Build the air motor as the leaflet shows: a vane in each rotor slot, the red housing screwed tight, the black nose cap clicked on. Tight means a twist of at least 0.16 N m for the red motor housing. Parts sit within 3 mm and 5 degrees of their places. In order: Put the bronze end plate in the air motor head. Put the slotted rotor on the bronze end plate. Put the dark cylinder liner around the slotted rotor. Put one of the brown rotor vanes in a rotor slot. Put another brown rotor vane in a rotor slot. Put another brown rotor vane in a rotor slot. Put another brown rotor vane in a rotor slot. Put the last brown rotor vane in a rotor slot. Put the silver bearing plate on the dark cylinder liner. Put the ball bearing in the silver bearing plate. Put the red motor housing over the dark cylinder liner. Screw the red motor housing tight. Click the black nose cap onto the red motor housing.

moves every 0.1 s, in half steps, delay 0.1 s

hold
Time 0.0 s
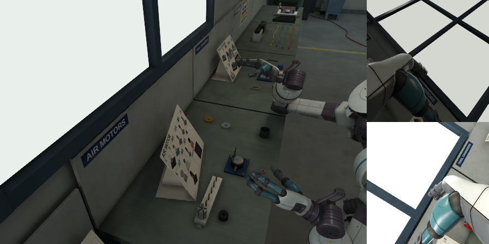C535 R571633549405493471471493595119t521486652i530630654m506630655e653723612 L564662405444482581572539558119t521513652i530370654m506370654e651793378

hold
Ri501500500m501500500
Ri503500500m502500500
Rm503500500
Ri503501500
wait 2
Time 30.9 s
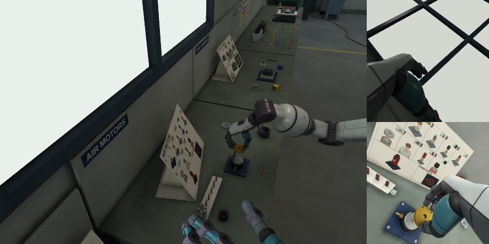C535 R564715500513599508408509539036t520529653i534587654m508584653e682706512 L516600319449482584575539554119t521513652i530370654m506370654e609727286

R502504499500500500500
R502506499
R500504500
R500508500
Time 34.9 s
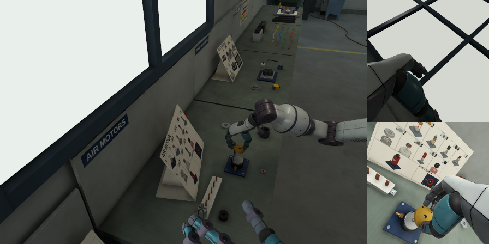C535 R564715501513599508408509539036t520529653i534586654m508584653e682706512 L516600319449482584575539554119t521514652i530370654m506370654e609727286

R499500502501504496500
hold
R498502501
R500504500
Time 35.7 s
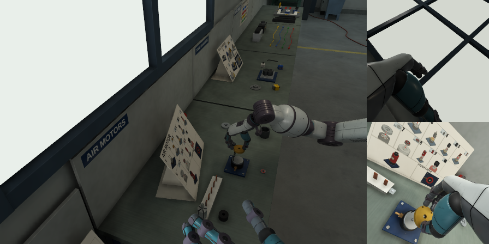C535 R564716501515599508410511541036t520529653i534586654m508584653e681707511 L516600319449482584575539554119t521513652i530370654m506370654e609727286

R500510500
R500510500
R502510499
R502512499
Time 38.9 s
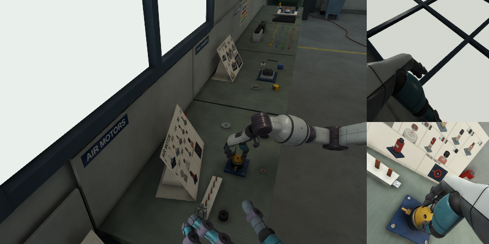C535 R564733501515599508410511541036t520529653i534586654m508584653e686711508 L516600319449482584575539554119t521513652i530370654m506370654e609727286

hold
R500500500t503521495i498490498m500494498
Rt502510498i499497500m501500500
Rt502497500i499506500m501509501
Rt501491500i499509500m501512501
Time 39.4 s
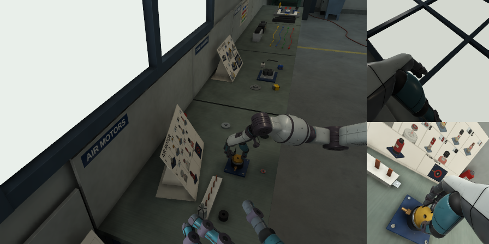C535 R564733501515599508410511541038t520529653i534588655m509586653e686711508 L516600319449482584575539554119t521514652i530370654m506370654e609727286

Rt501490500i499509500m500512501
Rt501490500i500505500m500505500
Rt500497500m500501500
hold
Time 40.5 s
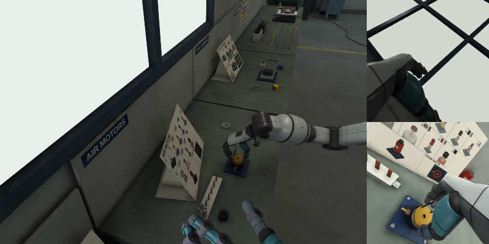C535 R564728501515599508410510541055t521521653i533596654m509596654e685710509 L516599319449482584575540554119t521513652i530370654m506370654e609727286

R500446500500500500500t500504500i500498500m500498500
R500444500t500499500m500500501
R499444496
R492444479504496499500
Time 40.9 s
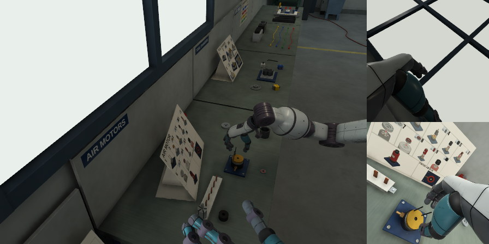C535 R564716501515599508409510541052t522522653i533595655m509595655e681707511 L516600319449482584575539554119t521513652i530370654m506370654e609727286

R481446456510490497500
R467460424513484496500m500500499
R456472400517480495500
R449484386522476496500
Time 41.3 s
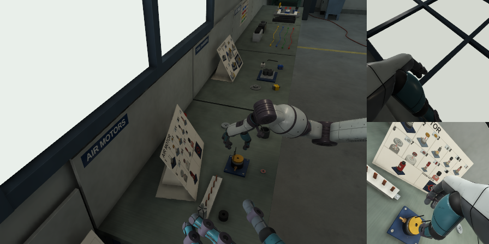C535 R558708487515597518406509533053t521522653i533595655m509595654e668705508 L516600319449482584575539554119t521513652i530370654m506370654e609727286

R448490382524474497500
R450498379524474497500e416492462
R452500381525472499500e417490460
R452504381525472501500e422492456
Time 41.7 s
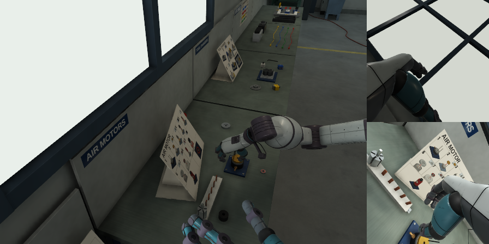C535 R548706463511592538401506515053t521522653i533595655m509595654e650703500 L516599319449482584575539554119t521513652i530370654m506370654e609727286

R452508381525470501500e427494451
R452508381526470503500e429492450
R453510383525472505500e432492447
R455514384523474506500e437494443
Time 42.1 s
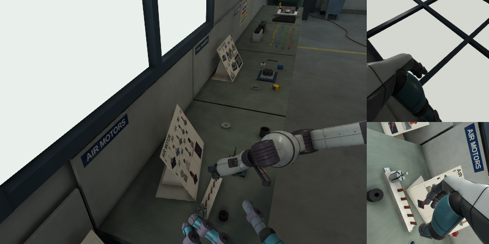C535 R538708439500583556400503496053t521522653i533595655m509595654e635702489 L516600319449482584575539554119t521514652i530370654m506370654e609727286

R454510388521474506500e441492442
R459510397518478505500e449492446
R465514410514482504500e458494450
R471508429509486503500
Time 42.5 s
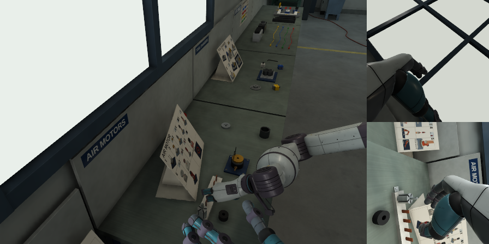C535 R529709418488574566402501481053t521522653i533595655m509595654e623700477 L516600319449482584575539554119t521514652i530370654m506370654e609727286

R478508446505490503500
R487506470503494503500
hold
hold
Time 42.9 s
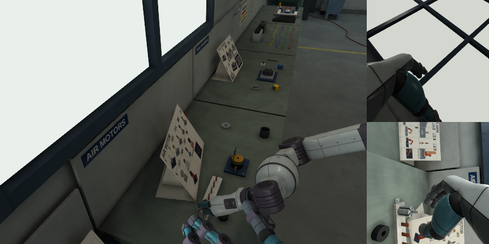C535 R526710410483571568403500476053t521522653i533595655m509595654e620700472 L516600319449482584575539554119t521513652i530370654m506370654e609727286

hold
R502508506498486499500
R503518512499470498500
R506522519500458500500
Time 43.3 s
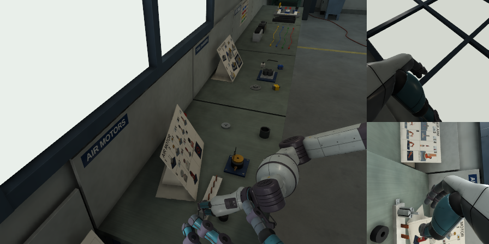C535 R526712411477571566406500466053t521522653i533595655m509595654e623700477 L516600319449482584575539554119t521513652i530370654m506370654e609727286

R506522521500452500500e555488586
R507522523498448501500e558480591
R506522521498448501500e559476587
R504522520498452499500
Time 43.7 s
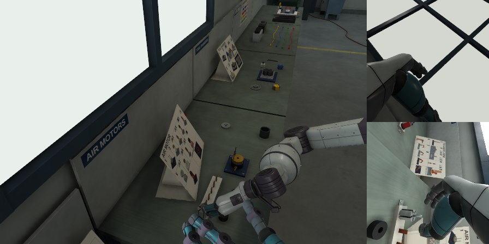C535 R526716415455571554423500436053t521522653i533595655m509595654e634697494 L516600319449482584575539553119t521514652i530370654m506370654e609727286

R503518518498458499500
R503518516498466499500
R502516514498472501500
hold
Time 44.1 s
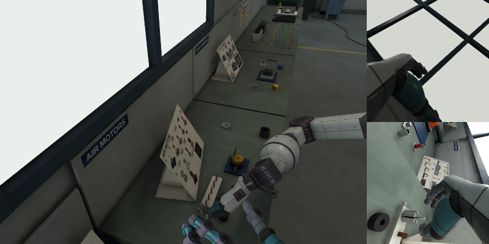C535 R526720417443571541442500419053t521522653i533595655m509595654e642692505 L516600319449482584575540553119t521513652i530370654m506370654e609727286

hold
R500500500499498498500
hold
hold
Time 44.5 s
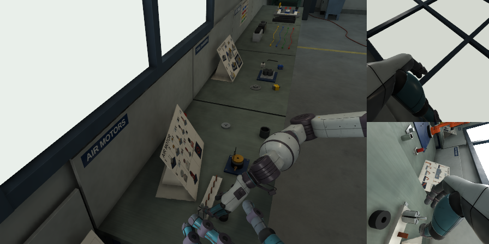C535 R526720417442572539444500417053t521522653i533595655m509595654e642691506 L516600319449482584575539554119t521513652i530370654m506370654e609727286

R489524499
R479546498
R473552502
R474538510501500502500
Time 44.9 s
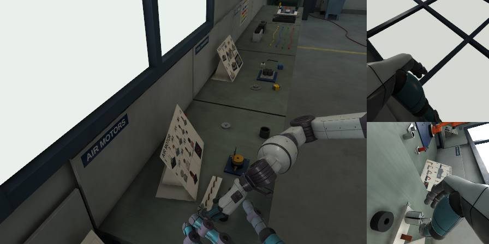C535 R523727417443572539444500417053t521522653i533595655m509595654e642694503 L516600319449482584575539554119t521514652i530370654m506370654e609727286

R477528515
R482526516
R485522513
R486520510
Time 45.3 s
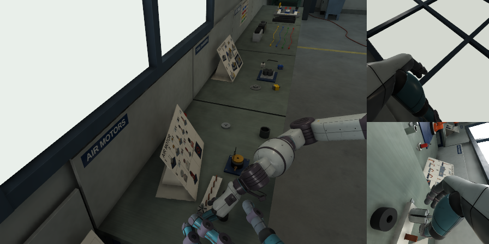C535 R518733420442571539444500417053t521522653i533595655m509595654e642695503 L516599319449482584575540554119t521514652i530370654m506370654e609727286

R488518508
R488514508
R493508504
hold
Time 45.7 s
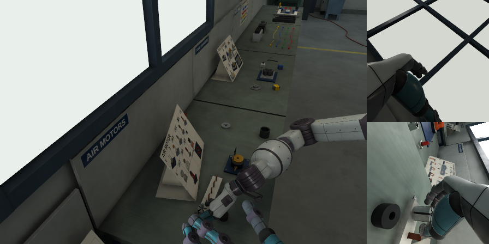C535 R516736422442571539444499417053t521522653i533595655m509595654e642695502 L516600319449482584575539554119t521513652i530370654m506370654e609727286

hold
Rt500501500i500499500m500499500
Rt500504500i500495500m500496500
hold
Rt500504500i500495500m500496500
Rt500503500i500495500m500496500
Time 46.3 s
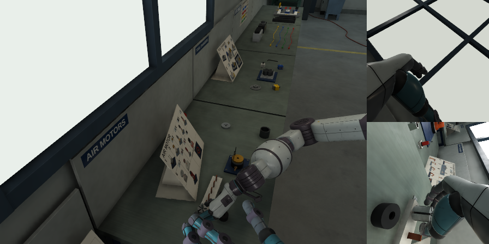C535 R516736422442571539444499417045t522525653i533590655m509592654e642695502 L516600319449482584575539554119t521513652i530370654m506370654e609727286

Rt500503500i500495500m500496500
Rt500503500i500495500m500496500
Rt500503500i501500500m500496500
Rt500503500i500501500m500496500
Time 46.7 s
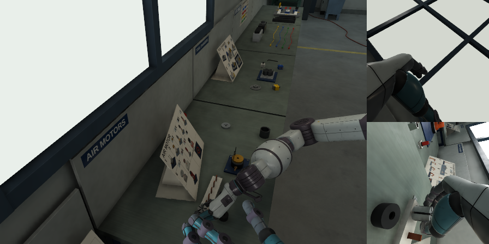C535 R516736422442571539444499417038t522528653i534586655m509587654e642695502 L516600319449482584575539554119t521513652i530370654m506370654e609727286

Rt500499500m500496500
Rt500504499i499496499m500499499
Rt501514497i499491498m500494498
Rt502524494i499487497m500490496
hold
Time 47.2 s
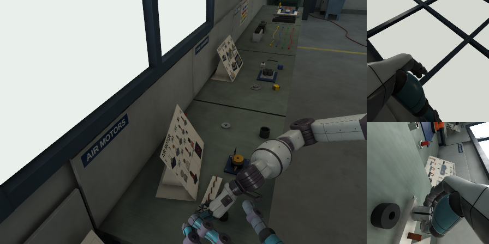C535 R516736422442571539444499417033t522531653i534585654m509584654e642695502 L516600319449482584575539554119t521514652i530370654m506370654e609727286

Rt501517496i499490498m499492497
Rm499492498
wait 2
R500490500
R500478500e492484507
R501462502t501518496m500492497
R506450507t501521494i498489497m500491496
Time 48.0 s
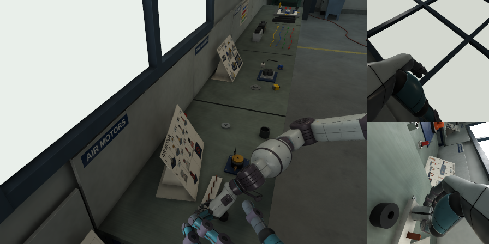C535 R516733422442571539444500417033t522531653i534584655m509584654e641693503 L516600319449482584575539554119t521514652i530370654m506370654e609727286

R520440525t502524494i498487497m500490496
R535436548t502525493m500489496
R549434573
R559438587i498486496
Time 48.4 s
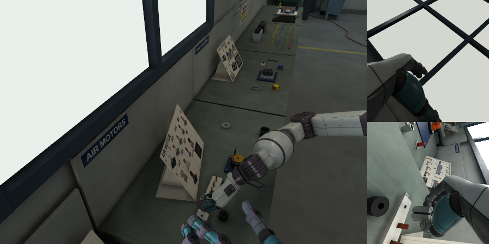C535 R520721428442571539444499417032t522531653i534585655m509584654e647686512 L516600319449482584575539554119t521514652i530370654m506370654e609727286

R564444596e578442575
R566450597e586438571
R567452599e593438566
R569458600e599438560
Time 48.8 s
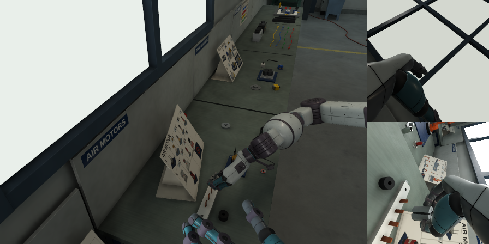C535 R533710448441571539444499417032t522531653i534584655m509584654e664674528 L516599319449482584575540553119t521514652i530370654m506370654e609727286

R569464600e603438553
R570464602e607434545
R571468604e611432538
R572474604e613432531
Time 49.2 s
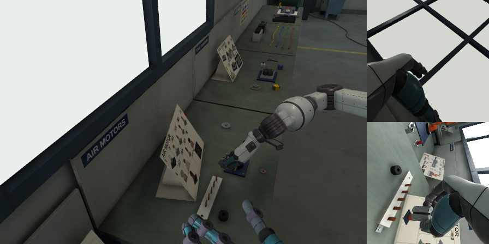C535 R547703469441571539444499417032t522531653i534584655m509584654e687661538 L516599319449482584575540553119t521513652i530370654m506370654e609727286

R571480604e613434523
R567488601e606436514
R561502593e596446507
R552516576e578458502
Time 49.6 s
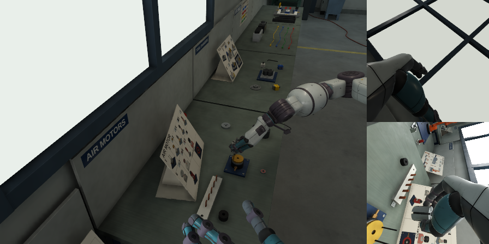C535 R561700490441571539444499417032t522531653i534584655m509583654e709648542 L516599319449482584575540553119t521513652i530370654m506370654e609727286

R533532549
R516540525501502498500
R504530507
hold
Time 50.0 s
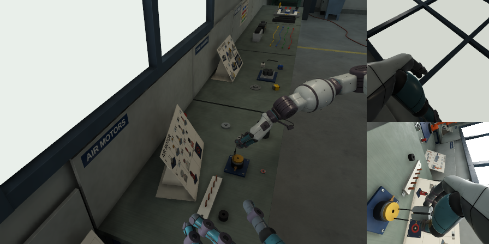C535 R567707500442572539444500417032t522531653i534584655m509583654e715647542 L516600319449482584575539554119t521514652i530370654m506370654e609727286

hold
hold
hold
hold
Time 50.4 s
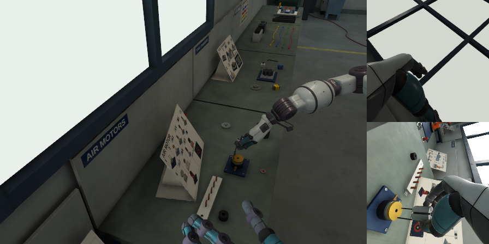C535 R567707500443572540443500418032t522531653i534584655m509583654e715647542 L516600319449482584575539554119t521514652i530370654m506370654e609727286

R500500500
R498502501498500499500
R496504501495500497500
R496504501495500497500
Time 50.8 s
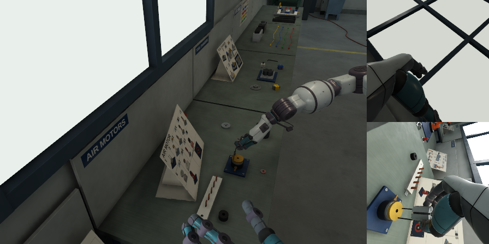C535 R566708500443573538443499418032t522531653i534584655m509583654e714647542 L516600319449482584575539554119t521514652i530370654m506370654e609727286

R498506501497500497500
R500508500
R500510500
R500510500
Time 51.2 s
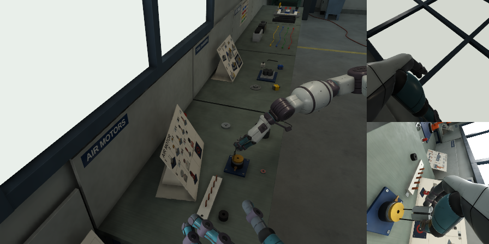C535 R566710500444574537443499418032t522531653i534584655m509583654e713647542 L516600319449482584575539554119t521514652i530370654m506370654e609727286

R502510499
R501508498
R501510498
R500510500
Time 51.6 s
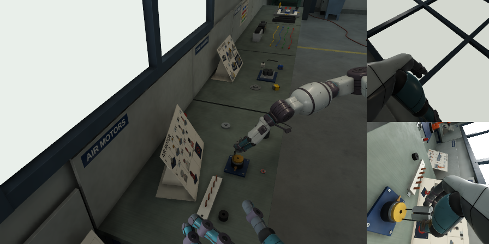C535 R566712500444574537443499418032t522531653i534584655m509583654e713648542 L516600319449482584575539554119t521513652i530370654m506370654e609727286

R502510499
R502510499
R502510499
R500510500
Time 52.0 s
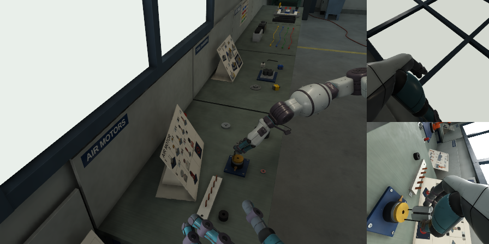C535 R566715500444574537443499418032t522531653i534584655m509583654e713649541 L516600319449482584575539554119t521514652i530370654m506370654e609727286

R500508500
R500508500
R500508500
R499510498
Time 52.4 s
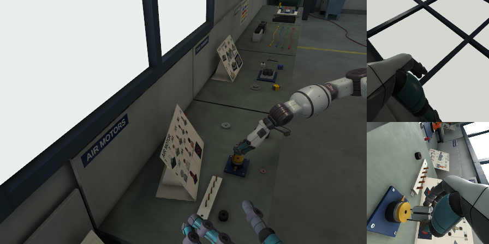C535 R566717500444574537443499418032t522531653i534584655m509583654e713650541 L516600319449482584575539554119t521513652i530370654m506370654e609727286

R501510498
R501510498
R502510499
R500510500
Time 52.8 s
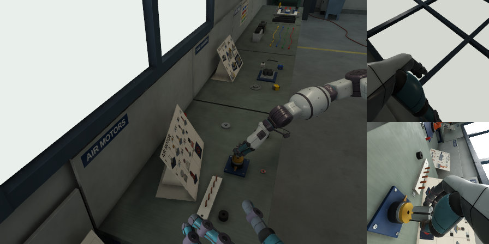C535 R566720500444574537443499418032t522531653i534584655m509583654e712651541 L516600319449482584575539554119t521514652i530370654m506370654e609727286

R500508500
R500510500
R502510501
R501512502
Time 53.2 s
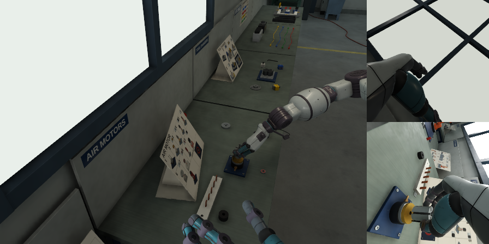C535 R566722499444574537444499417032t522531653i534584655m509584654e712652541 L516600319449482584575539554119t521513652i530370654m506370654e609727286

R501510502
R499510504
R499508504
R499506504
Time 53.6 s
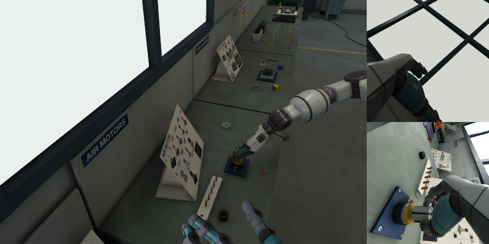C535 R566724499444574537444499417032t522531653i534584655m509584654e712653541 L516600319449482584575539554119t521514652i530370654m506370654e609727286

R501506504
R501506504
R501498502500500500500
hold
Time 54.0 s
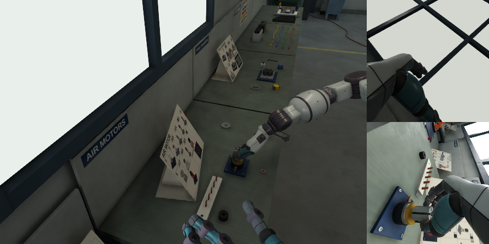C535 R566724499444574537444499417032t522531653i533584654m509584654e712653541 L516600319449482584575539554119t521514652i530370654m506370654e609727286

hold
hold
hold
hold
R499500504
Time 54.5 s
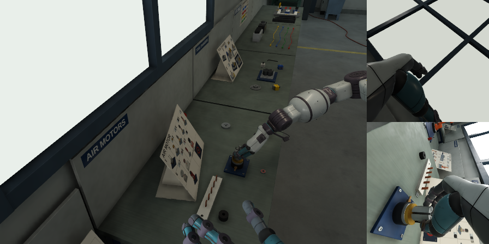C535 R566724499444574537444499417032t522531653i533584654m509584654e712653541 L516600319449482584575539554119t521513652i530370654m506370654e609727286

R499500504500502500500
R499500502
hold
R500500500
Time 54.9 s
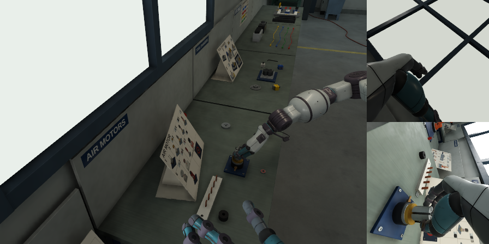C535 R566724499444574537444499417032t522531653i534584654m509584654e712653541 L516600319449482584575539554119t521514652i530370654m506370654e609727286

hold
R502500501
R503500503
R504500505
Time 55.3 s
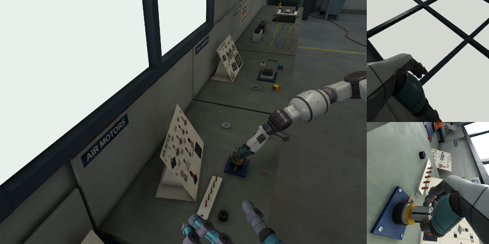C535 R566724499444574537443499418032t522531653i534584654m509584654e712653541 L516600319449482584575539554119t521513652i530370654m506370654e609727286

R502500506
R500500506
R498500507
R495500506
